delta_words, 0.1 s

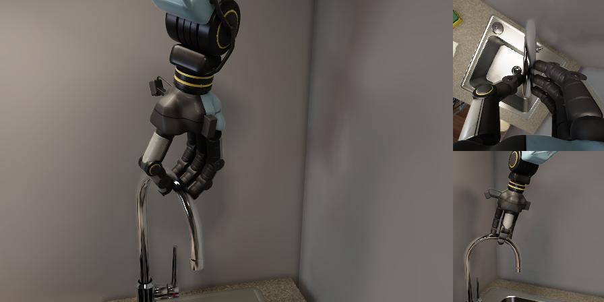R -86 255 706, -19 95 23, 76 0 65, 16, tips 0 -21 175, 30 18 178, 0 18 177, -30 18 177. Camera 1512, 0 27 96, 100 0 0

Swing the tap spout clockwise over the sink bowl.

R left 19 down 4 near 12 tipnear 1 cw 9 close 15t500522491i500488496m500489496r500488496
